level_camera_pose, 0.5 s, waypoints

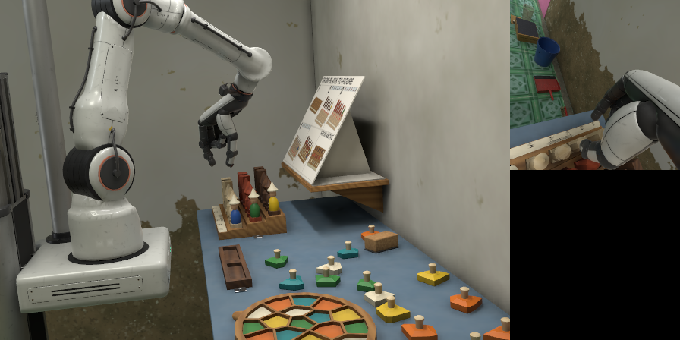R -116 244 1653, 2 100 4, -78 -1 62, 24, tips 21 35 176, 22 98 178, 9 62 105, -14 58 93, -30 56 83. Base. Camera 433, -1 17 99, 100 8 0
R471561663502600504422499562024t500500500i500500500m500500500r500500500l500500500 B500500500

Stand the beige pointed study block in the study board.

R461549639501600502422499562024i500499500m500500501r500499501l501500501
